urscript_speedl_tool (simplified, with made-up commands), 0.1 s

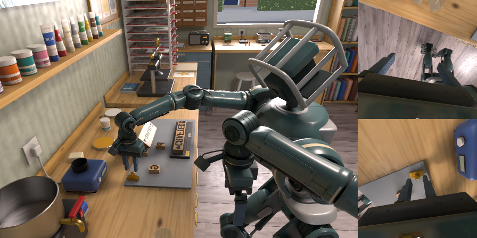R -203 644 794, -1 100 0, -97 -1 24, 29. L 123 478 456, 0 100 0, 0 0 100, 110. Base. Camera 721, -1 48 88, 100 2 0

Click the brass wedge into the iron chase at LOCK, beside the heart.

right: speedl(in_tool([0.000, -0.001, 0.056, 0.00, 0.00, 0.00]), a=5)
right: rq_move(188)
left: speedl(in_tool([0.000, 0.000, 0.000, 0.00, 0.00, 0.00]), a=5)
left: rq_move(0)
set_base([0.000, 0.000, 0.00])
